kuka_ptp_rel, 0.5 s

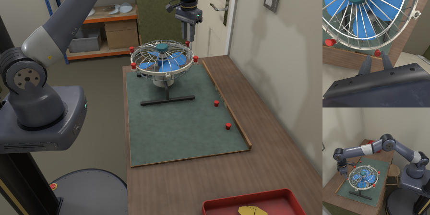R joints -34 62 33 -1 85 -4, 592 362 1026, 1 0 -100, -61 79 -1, 31. Torso joints 553. Base. Camera 474 -633 1465, -1 77 -64, 100 -2 -4

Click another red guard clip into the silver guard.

PTP_REL {A1 6.15, A2 -2.88, A3 3.70, A4 0.25, A5 -0.92, A6 -22.67}
